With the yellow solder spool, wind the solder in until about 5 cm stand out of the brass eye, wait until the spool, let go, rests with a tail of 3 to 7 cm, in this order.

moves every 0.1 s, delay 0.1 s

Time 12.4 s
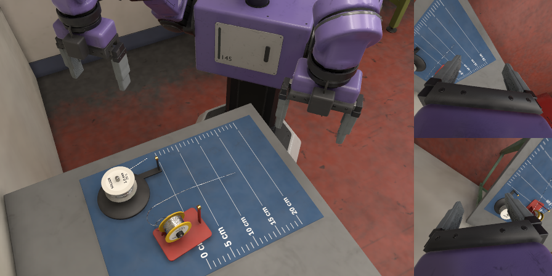C553 R446628380500600500595500469094e460615452 L543628350500600500595500468094e574612417

hold
R500498500e500498500 L500498500
R500494500e500494500 L500494500e500494500
R500487500e500487500 L500487500e500487500
R500479500e500480500 L500480500e500480500
R500473500e500478497 L500473500e499477498
R500468500e499481492 L500467500e497479494
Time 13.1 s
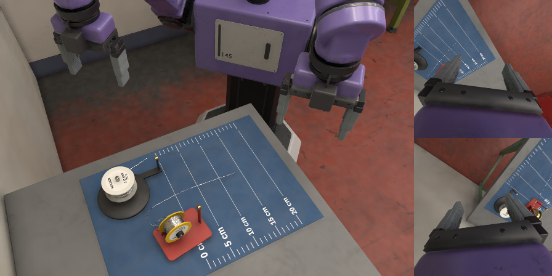C553 R446624380500600500595500469094e460611452 L543624350500600500595500468094e574609417

R500468500e499481492 L500468500e497479495
R500471499e500478496 L500471500e498477497
R500474500e500475499 L500474500e500474500
R500474500e500474500 L500474501e500474500
R500474500e500473501 L500474500e500474500
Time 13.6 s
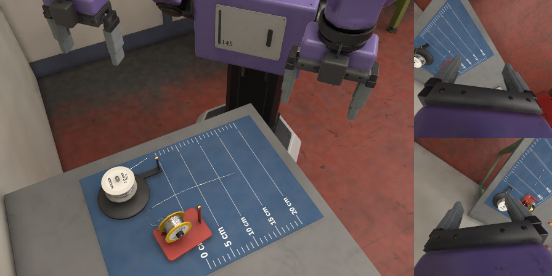C553 R446611380500600500595500469094e460602449 L543610350500600500595500468094e573598416

R500472500e500474500 L500472500e499475499
R500473500e500474500 L500473500e500474500
R500474500e500474500 L500474500e500473501
R500475500e500474501 L500475500e500473501
R500474500e500474500 L500474500e500475500
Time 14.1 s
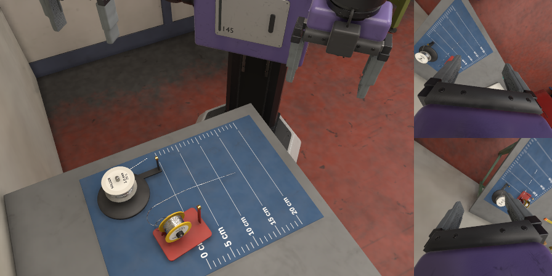C553 R446599380500600500595500469094e460590449 L543599350500600500595500468094e573587416

R500474500e500474500 L500474500e500474500
R500474500e500474501 L500474500e501474500
R500477500e500470505 L500478500e502471504
R500482500e501469508 L500483500e503472506
Re501479507 L500490500e502481505
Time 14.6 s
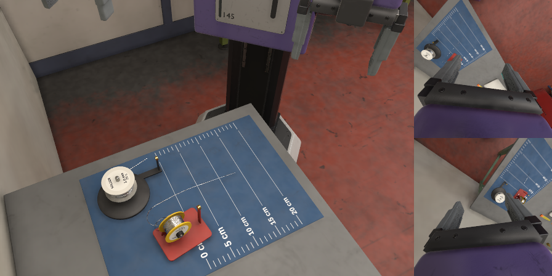C553 R446588380500600500595500469094e460578450 L543588350500600500595500468094e573575416

hold
L500499500
hold
hold
hold
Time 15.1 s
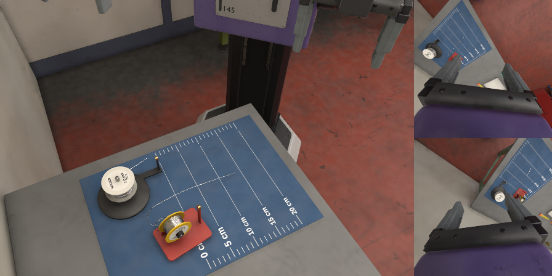C553 R446586380500600500595500469094e460573452 L543585349500600500595500468094e573570417

L494508503496502501460
L488519503492505502460
L482531504487508502460
L479537504484510503476
L477540504482511503500
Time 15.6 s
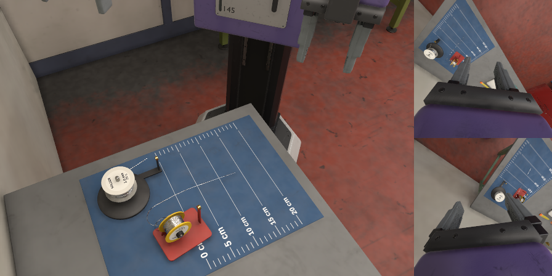C553 R446585380500600500595500469094e460573452 L540591350498600493593499464043e575564426

R500499500 L477541504481512503500
L477542504481511503500e512487532
L476543505481511503500e528491514
L475542506481511504500e537495500
L474541506481512504500e533499495
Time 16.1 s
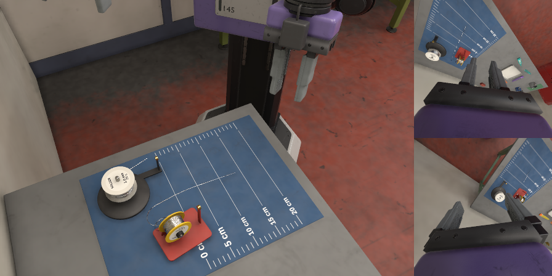C553 R446585381500600500595500469094e460573452 L530609352492594467587490451030e579557441

L473539507481512504500e520500497
L472540508481512504500e506500500
L471540508482512504500e493499504
L472540508482512504500e481499507
L475537507484511503500e472500510
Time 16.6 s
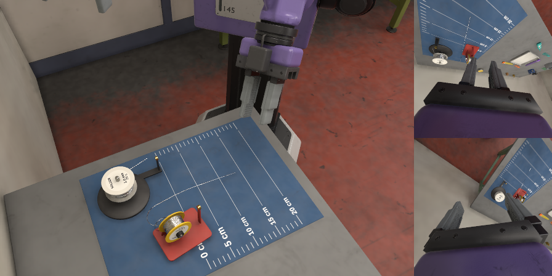C553 R446585380500600500595500469094e460573451 L518627354480580444578478441030e586557441

L478533506485510503500e465502513
L480530505487509503500e460504516
L483526504490507503500e460507515
L486524504493506502500e470507505
L488522502494505501500e491506484
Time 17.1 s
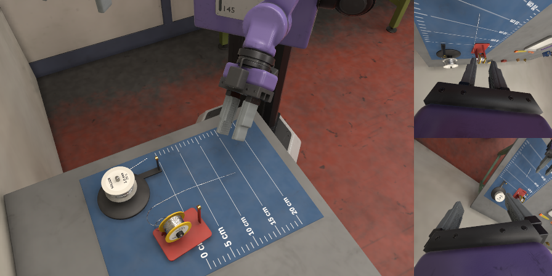C553 R446585380500600500595500469094e460573451 L508642355469565431570466437030e571558446

L487520501493505501500
L486519496493505502500
L484520488495503502500
L484520482497502502500
L486517481
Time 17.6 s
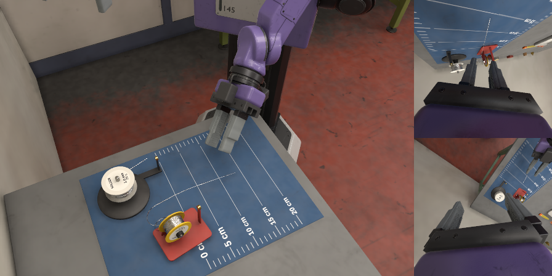C553 R446585380500600500595500469094e460573452 L503651354463558427566462436030e570562433

L491512485
hold
hold
L500500500
hold
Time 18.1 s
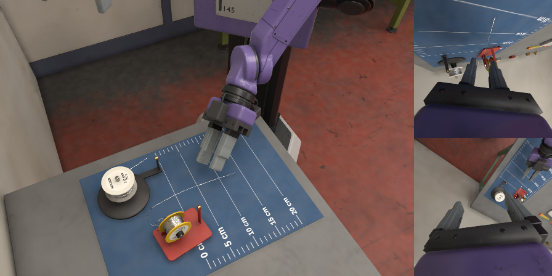C553 R446585380500600500595500469094e460573452 L499656348462557427566461436030e568566424

hold
L497504494500500499486
L494508489
L491512484
L490513483501501499500
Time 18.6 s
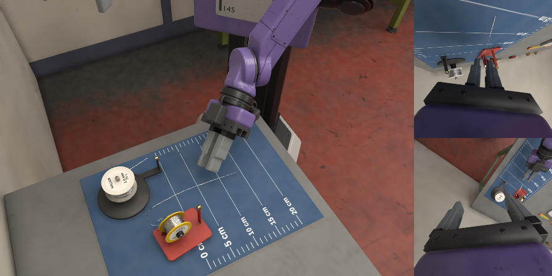C553 R446585381500600500595500469094e460573452 L498657347462557427566461436016e567568423

L491512484
L493509488
L496505493
L499502497
hold
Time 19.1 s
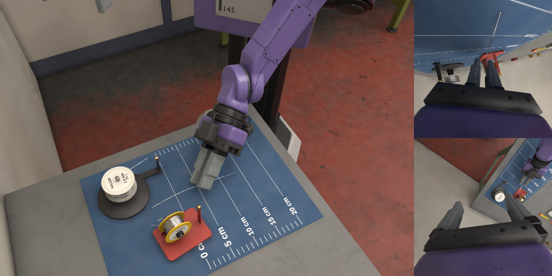C553 R446585380500600500595500469094e460573452 L495662341462558428565461435016e563573418

hold
hold
L500500500500500500484
hold
hold
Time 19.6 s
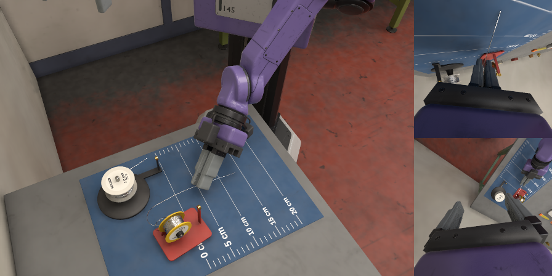C553 R446585380500600500595500469094e460573452 L495662340462558428565461435000e564573418

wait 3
L497492495
L493482490
L488472482e487497514
L483468478499500500500e487500511
L479469472499500501500e489506500
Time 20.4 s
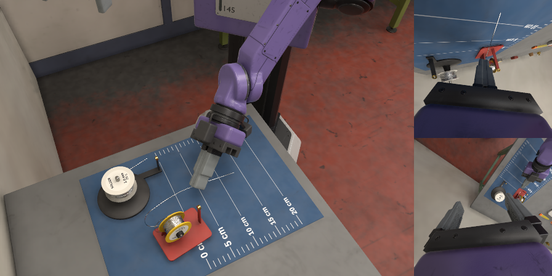C553 R446585380500600500595500469094e460573452 L493657337462558428565461435000e561572421

L475472468e497513484
L473476465499500501500e504521471
L473479463499500501500e507528464
L473481462
L474481463499500502500
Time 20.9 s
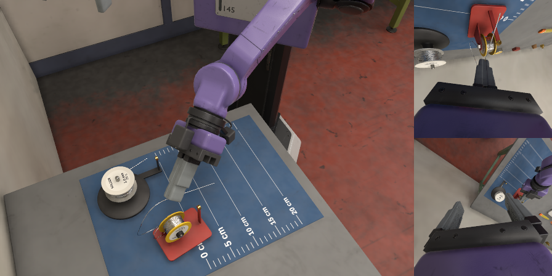C553 R446585380500600500595500469094e460573452 L482645323462557427565461435000e560579414

L477485467
L482491472
L491502483
L499510493
L503510500
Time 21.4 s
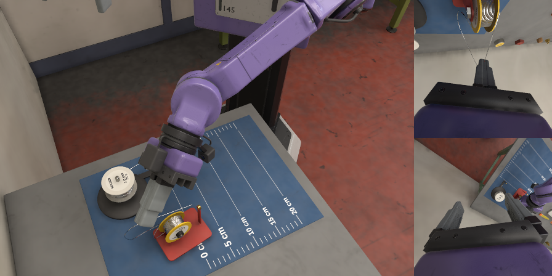C553 R446585380500600500595500469094e460573452 L473640309461556427566462435000e557594403

hold
hold
L500500500
hold
hold
L502502501
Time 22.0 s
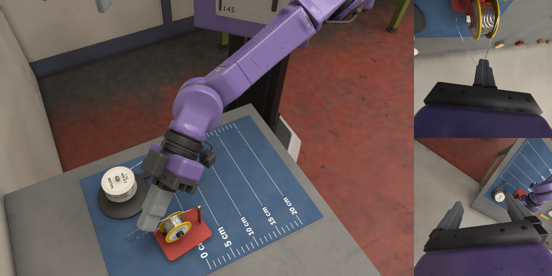C553 R446585380500600500595500469094e460573452 L474643309461555426566461436000e557594403

L504503502
L505503502
L505502502
L504502503
L504502503
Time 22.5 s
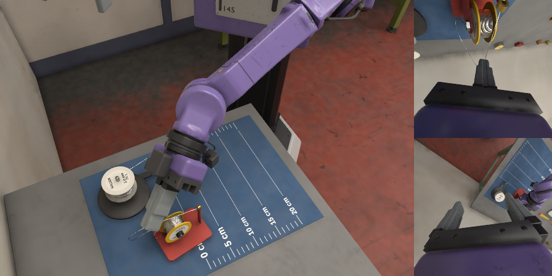C553 R446585380500600500595500469094e460572452 L475644310461555426566461436000e558592404

L505502503
L505502503
L506503504
L507503505
L512506509e505487506
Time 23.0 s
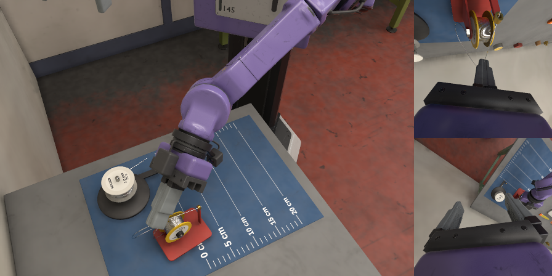C553 R446585380500600500595500469094e460573452 L478645312461555426566461436000e559589406

L517509512
L522511514
L523512515
L522512515e500483517
L519510513e508488507
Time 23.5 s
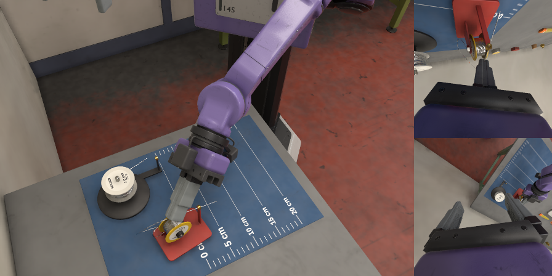C553 R446585380500600500595500469094e460572452 L485649317461555426566461436000e559582411

L513507509e511493500
Le507497499
hold
hold
hold
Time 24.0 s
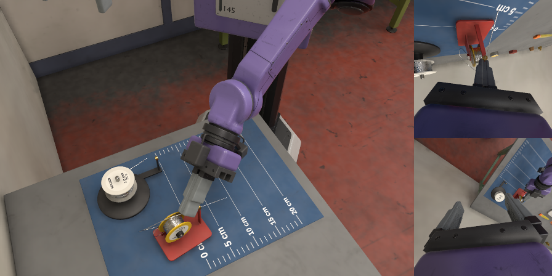C553 R446585380500600500595500469094e460573451 L490651320461555426566461436000e562579413

L500500500500500500514
hold
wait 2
L500500501
L503496504501501500500
L506491509503501500500
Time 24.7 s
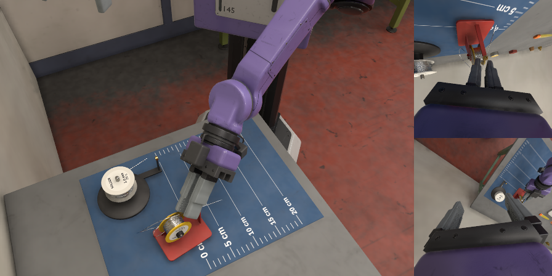C553 R446585380500600500595500469094e460573451 L489651320461555426566461436014e562579413

L507489507506502500500
L503491501510503500500
L500495495513505501500
L500497490516506501500
L501496487517506501500
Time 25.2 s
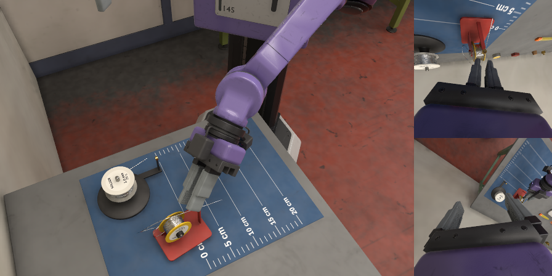C553 R446585381500600500595500469094e460573451 L491648322458562434564469430014e571579408

L501495487518507500500
L501495490516506500500
L501497494511505500500
hold
hold
